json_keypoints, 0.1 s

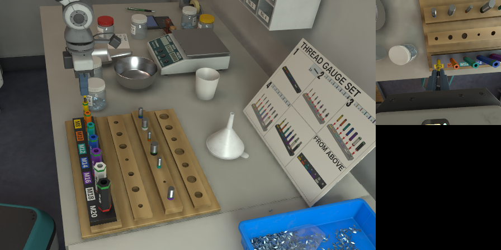R 422 119 151, 0 0 -100, 37 -93 0, 7. Base. Camera 694 -756 782, 2 77 -63, 99 6 10
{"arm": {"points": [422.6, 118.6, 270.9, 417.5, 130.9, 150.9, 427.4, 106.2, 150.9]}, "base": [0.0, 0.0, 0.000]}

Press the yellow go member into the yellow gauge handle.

{"arm": {"points": [422.6, 118.6, 264.5, 418.8, 127.9, 144.5, 426.2, 109.3, 144.6]}, "base": [0.1, 0.0, 0.000]}
